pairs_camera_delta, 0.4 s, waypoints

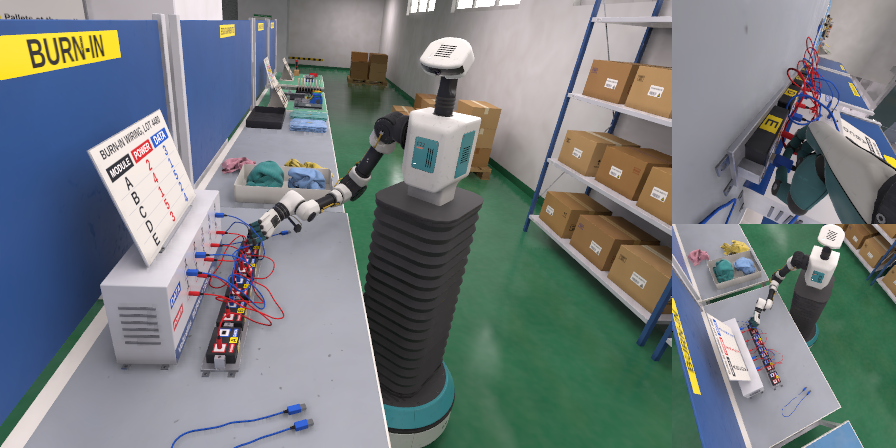R -321 52 1441, -93 37 5, 14 47 -87, 4, tips 19 33 107, 18 58 108, 6 46 62, -11 43 55, -22 42 51. Base. Camera 1619, 8 -89 -44

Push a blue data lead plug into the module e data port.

position x=+0 y=+5 z=+3 rotation rx=-0.1 ry=+0.1 rz=-0.1 grip=-4 thumb thumb_x=+3 thumb_y=+17 thumb_z=-10 index index_x=+4 index_y=-16 index_z=-10 middle middle_x=+0 middle_y=+0 middle_z=+0 ring ring_x=+0 ring_y=+0 ring_z=+0 little little_x=+1 little_y=-1 little_z=+1 | base forward=+0 left=+0 turn_left=+0.0
